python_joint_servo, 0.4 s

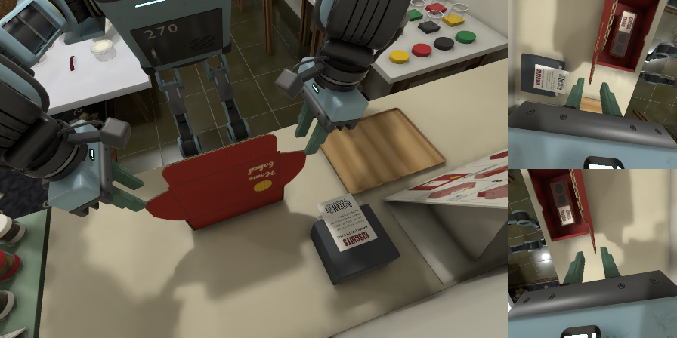R joints 127 19 -70 52 93 -101 -55, 661 -156 211, -1 25 -97, 100 0 0, 30. L joints 128 18 -75 52 96 -99 -54, 663 141 208, 0 -24 -97, -100 0 0, 31. Torso joints 331. Base. Camera 913 -13 568, -53 11 -84, 33 94 -8
right.servo_j([2.209, 0.339, -1.230, 0.909, 1.617, -1.768, -0.963])
right.gripper.move(0.030)
left.servo_j([2.238, 0.318, -1.309, 0.901, 1.668, -1.722, -0.945])
left.gripper.move(0.031)
torso.move(0.331)
base.move(0.000, 0.000, 0.000)

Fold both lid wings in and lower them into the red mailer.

right.servo_j([2.160, 0.373, -1.270, 0.994, 1.611, -1.674, -0.938])
left.servo_j([2.187, 0.354, -1.342, 1.017, 1.655, -1.633, -0.889])
torso.move(0.328)
